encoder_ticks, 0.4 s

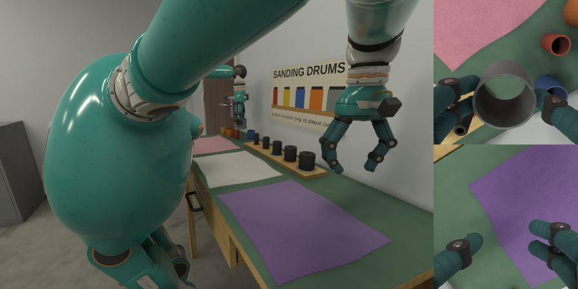R joints 110 102 -92 117 -74 84 61, 394 -379 1001, -1 0 -100, -91 42 1, 44, tips 0 -31 145, 12 30 147, -12 30 147. L joints 101 81 -80 103 -79 84 95, 482 300 979, 2 -1 -100, 64 77 1, 49, tips 0 33 145, 12 -33 146, -12 -33 146. Torso joints 453. Base. Camera 28 -640 1160, 31 91 -28, 94 -33 -5
3304,3203,1006,3374,1205,3001,2744,44,0,-31,145,12,30,147,-12,30,147,3198,2966,1136,3223,1152,3004,3127,49,0,33,145,12,-33,146,-12,-33,146,453,0,0,2048

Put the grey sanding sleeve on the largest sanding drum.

3304,3203,1006,3375,1205,3000,2744,44,0,-31,145,12,30,146,-12,30,147,3248,2871,1162,3213,1169,3052,3226,34,0,23,143,12,-24,145,-12,-23,145,453,0,0,2048
